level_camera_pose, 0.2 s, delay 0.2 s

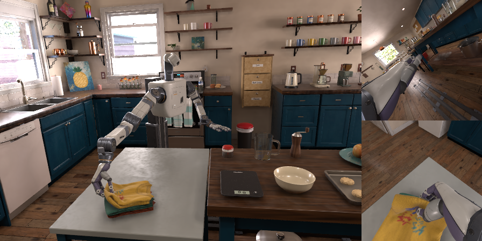R -353 601 987, 53 78 -34, -84 45 -30, 11, tips 15 34 124, 21 60 125, 4 60 125, -12 59 122, -27 59 109. L 312 710 1988, 34 87 -37, -66 50 56, 29, tips 56 -104 74, 27 -143 97, 5 -154 102, -18 -145 97, -40 -123 85. Base. Camera 1481, -1 27 96, 100 4 0
R412650497553578466416545470011t500500500i500500500m500500500r500500500l500500500 L578678747534587463434550556029t500500500i500500500m500500500r500500500l500500500 B500500500

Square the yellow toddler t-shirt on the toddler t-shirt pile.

R411649496552578465415543470028t500491501i500509500m500509500r500510500l500512500 Lm500501500
